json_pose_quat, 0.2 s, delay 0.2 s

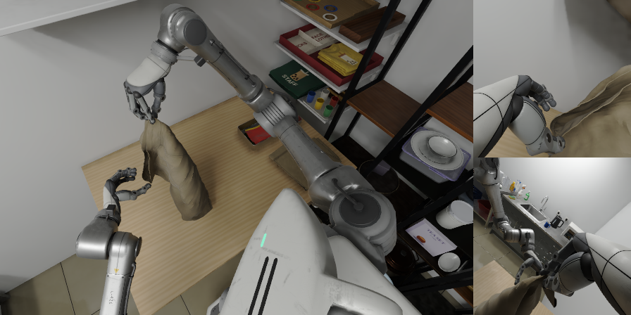R 609 -44 608, -3 20 -98, -14 97 20, 0, tips 17 40 135, 30 54 136, 7 57 137, -11 51 132. L 608 61 381, 22 -89 -40, -97 -25 1, 57, tips 13 -14 134, 25 -87 135, 7 -88 135, -12 -88 132. Base. Camera 114 52 1087, 44 -35 -83, -60 -80 2
{"right": {"position": [0.609, -0.044, 0.608], "rotation": [0.007, 0.069, -0.993, -0.099], "gripper": 0.000, "thumb": [0.017, 0.040, 0.135], "index": [0.030, 0.054, 0.136], "middle": [0.007, 0.057, 0.137], "ring": [-0.011, 0.051, 0.132]}, "left": {"position": [0.608, 0.061, 0.381], "rotation": [0.337, 0.662, -0.513, 0.430], "gripper": 0.057, "thumb": [0.013, -0.014, 0.134], "index": [0.025, -0.087, 0.135], "middle": [0.007, -0.088, 0.135], "ring": [-0.012, -0.088, 0.132]}, "base": [0.000, 0.000, 0.000]}

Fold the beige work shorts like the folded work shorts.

{"right": {"position": [0.609, -0.044, 0.609], "thumb": [0.021, 0.070, 0.122], "index": [0.022, 0.039, 0.129], "middle": [0.006, 0.047, 0.131], "ring": [-0.011, 0.052, 0.132]}, "left": {"position": [0.615, 0.036, 0.369], "rotation": [0.326, 0.676, -0.495, 0.439]}}
